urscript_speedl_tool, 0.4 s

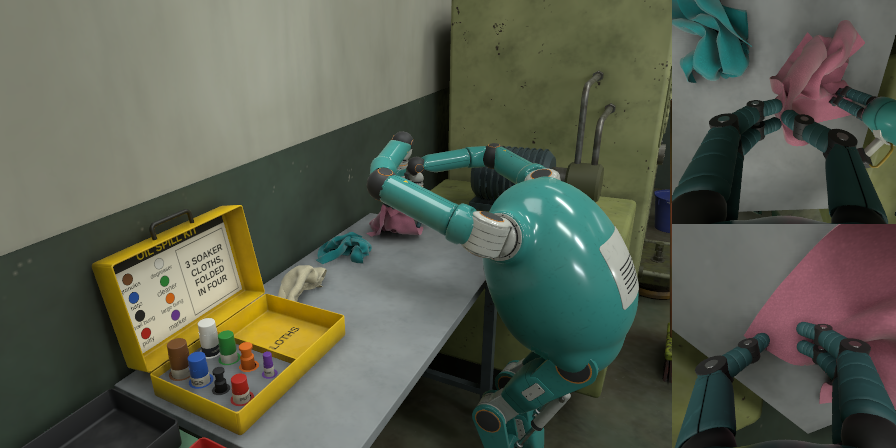R 255 775 1907, -6 100 -3, -89 -7 -45, 30, tips 0 -25 146, 12 22 147, -12 22 147. L 164 633 1773, -15 97 17, 51 -7 86, 0, tips 0 6 141, 12 -10 145, -12 -10 145. Base. Camera 1643, -2 37 93, 100 6 0

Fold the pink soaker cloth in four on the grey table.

speedl(in_tool([0.000, -0.001, 0.009, 0.07, 0.01, 0.00]), a=5) # right
rq_move(194) # right
set_thumb([0.000, 0.005, 0.000]) # right
set_index([0.000, 0.000, 0.000]) # right
set_middle([0.000, 0.000, 0.000]) # right
speedl(in_tool([0.000, 0.000, 0.000, 0.00, 0.00, 0.00]), a=5) # left
rq_move(255) # left
set_thumb([0.000, 0.000, 0.000]) # left
set_index([0.000, 0.000, 0.000]) # left
set_middle([0.000, 0.000, 0.000]) # left
set_base([0.000, 0.000, 0.000])
